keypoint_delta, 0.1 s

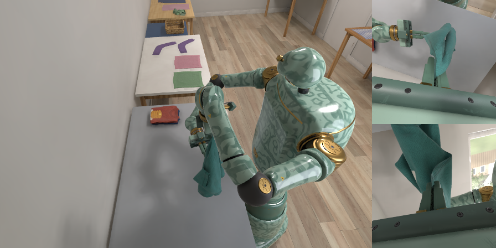R 70 854 651, 30 13 -95, 95 1 30, 3. L 65 621 572, 3 98 18, 12 18 -98, 3. Base. Camera 1135, -2 70 71, 100 4 0

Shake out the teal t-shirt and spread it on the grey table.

R497467521499520503491521500 L509493484488497517491497508 B500500500
